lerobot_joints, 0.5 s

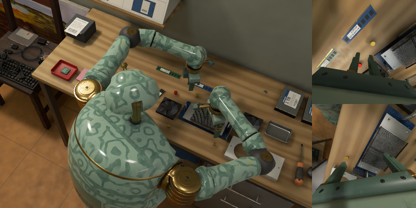R joints 91 26 -82 104 118 -116 -33, 486 -78 73, 1 1 -100, 52 85 1, 109. L joints 109 26 -107 84 124 -91 46, 573 133 65, -1 0 -100, -61 -79 1, 25. Torso joints 219. Base. Camera -265 -467 1419, 40 39 -83, 73 -69 2
{"right_j1.pos": 90.9, "right_j2.pos": 26.2, "right_j3.pos": -81.8, "right_j4.pos": 104.5, "right_j5.pos": 117.9, "right_j6.pos": -116.1, "right_j7.pos": -32.9, "right_grip.pos": 99, "left_j1.pos": 109.2, "left_j2.pos": 25.5, "left_j3.pos": -107.4, "left_j4.pos": 83.8, "left_j5.pos": 124.5, "left_j6.pos": -90.8, "left_j7.pos": 45.7, "left_grip.pos": 23, "t1.pos": 219.2, "forward.pos": 0.0, "left.pos": 0.0, "turn_left.pos": 0.0}

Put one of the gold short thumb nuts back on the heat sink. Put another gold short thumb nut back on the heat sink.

{"right_j1.pos": 80.6, "right_j2.pos": 36.7, "right_j3.pos": -75.7, "right_j4.pos": 116.1, "right_j5.pos": 114.8, "right_j6.pos": -121.0, "right_j7.pos": -74.1, "right_grip.pos": 99, "left_j1.pos": 108.9, "left_j2.pos": 17.5, "left_j3.pos": -112.6, "left_j4.pos": 76.4, "left_j5.pos": 125.3, "left_j6.pos": -84.5, "left_j7.pos": 70.7, "left_grip.pos": 23, "t1.pos": 219.6, "forward.pos": 0.1, "left.pos": 0.0, "turn_left.pos": 0.0}
